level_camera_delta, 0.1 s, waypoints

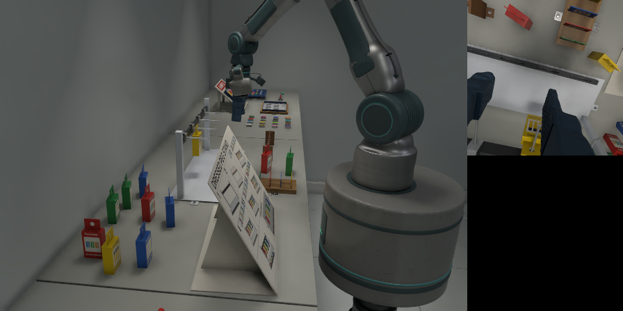R 15 381 1421, -7 100 0, -15 -1 -99, 63. Base. Camera 611, 0 34 94, 100 -1 0

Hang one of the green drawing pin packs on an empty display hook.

R600520510501502502500 B500500500
